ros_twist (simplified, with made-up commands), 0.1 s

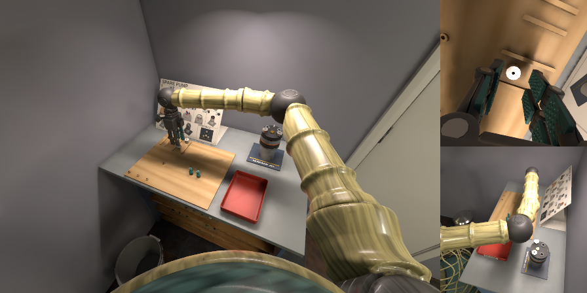R 829 47 957, -1 0 -100, 84 -54 0, 38. Base. Head -13 43. Camera 131 -19 1523, 71 -16 -68, -23 -97 0

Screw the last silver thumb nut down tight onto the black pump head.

twist: {linear: {x: -0.004, y: -0.001, z: -0.026}, angular: {x: 0.00, y: 0.00, z: 0.17}}
gripper: {position: 0.038}
cmd_vel: {linear: {x: 0.000, y: 0.000}, angular: {z: 0.00}}
head: {pan: 0.00, tilt: 0.00}
